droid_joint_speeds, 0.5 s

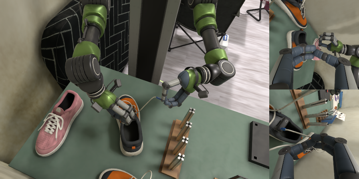R joints -13 9 89 16 -89 -57, 552 24 208, 25 81 -54, 19 50 84, 0, tips 0 -5 129, 12 1 131, -12 3 132. L joints 17 -17 98 103 -79 59, 471 117 240, 62 -64 -45, 4 -55 83, 0, tips 0 6 129, 12 -4 131, -12 -6 131. Torso joints 803. Base. Camera 810 71 790, -55 -8 -83, -22 98 4

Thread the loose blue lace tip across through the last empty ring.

[0.11, 0.08, -0.20, 0.51, -0.36, 0.96, 1.00, 0.000, 0.000, 0.000, 0.000, 0.000, 0.000, 0.000, 0.000, 0.000, 0.03, 0.04, 0.09, -0.04, -0.09, 0.14, 1.00, 0.000, 0.000, 0.000, 0.000, 0.000, 0.000, 0.000, 0.000, 0.000, 0.000, 0.000, 0.000, 0.000]
